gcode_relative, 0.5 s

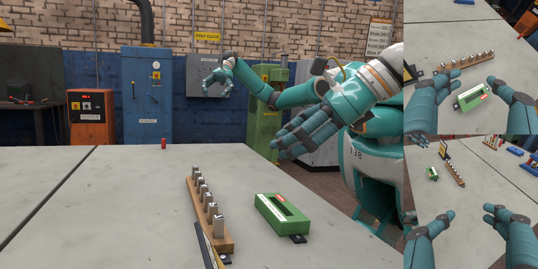R 384 -480 240, 53 57 -63, 77 -63 9, 51, tips 0 -37 146, 12 30 147, -12 30 147. L 479 54 178, 49 -57 -66, -62 -76 19, 47, tips 0 38 146, 12 -25 147, -12 -25 147. Base. Camera 762 390 273, -35 -91 -21, -94 35 3

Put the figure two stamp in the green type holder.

T1 G91 G1 X0.0 Y0.0 Z0.0 A0.0 B0.0 C0.0 S36.1
T1 M100 (thumb) 0.0 3.4 -0.4
T1 M100 (index) 0.0 -0.4 -0.4
T1 M100 (middle) 0.0 -0.4 -0.4
T2 G91 G1 X28.9 Y-22.3 Z-17.0 A2.3 B-2.3 C8.3 S12.0
T2 M100 (thumb) 0.0 -21.4 -4.9
T2 M100 (index) 0.0 11.7 -4.0
T2 M100 (middle) 0.0 11.7 -4.0
